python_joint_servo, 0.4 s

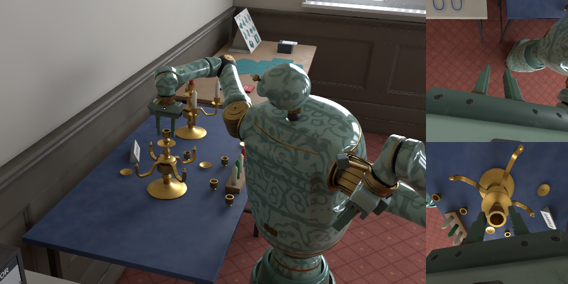R joints 77 128 -54 133 -104 109 -60, 240 -481 245, 1 0 -100, 57 -82 1, 43. L joints 140 89 -80 118 -100 136 105, 334 351 383, 14 -41 -90, -94 -34 1, 26. Torso joints 233. Base. Camera 1095 808 985, -57 -69 -45, -78 63 3
right.servo_j([1.343, 2.234, -0.940, 2.317, -1.812, 1.909, -1.050])
right.gripper.move(0.043)
left.servo_j([2.439, 1.546, -1.395, 2.063, -1.746, 2.380, 1.832])
left.gripper.move(0.026)
torso.move(0.233)
base.move(0.000, 0.000, 0.000)

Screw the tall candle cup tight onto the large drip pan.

right.servo_j([1.287, 2.267, -0.917, 2.318, -1.759, 1.846, -1.957])
left.servo_j([2.441, 1.544, -1.392, 2.061, -1.747, 2.384, 1.832])
torso.move(0.232)
